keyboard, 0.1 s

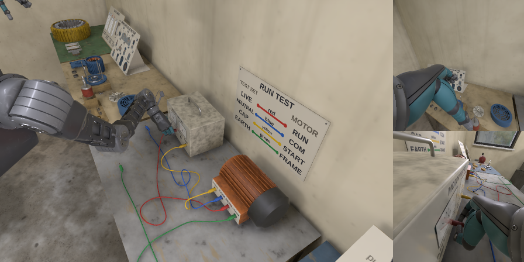R -117 804 931, 39 90 18, 41 0 -91, 0, tips 16 36 105, 18 57 108, 7 45 63, -10 43 55. L -752 280 1119, 51 86 7, -24 22 -95, 96, tips 15 12 123, 21 -106 124, 4 -106 125, -13 -107 122. Base. Camera 840, 0 65 76, 100 0 0

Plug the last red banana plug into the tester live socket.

R> a4 f2 s3 x1
